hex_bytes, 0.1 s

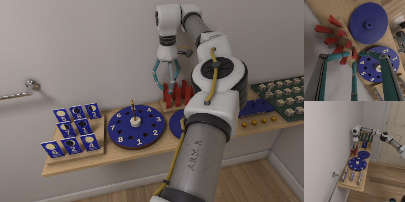R 40 464 642, 0 100 0, -75 0 -66, 35, tips 0 -24 200, 21 12 199, -21 12 199. Base. Camera 592, -4 64 77, 100 7 0

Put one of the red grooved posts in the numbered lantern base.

8027FD82E800800800D1780082B8007E47F07FF8187F37FF800800800
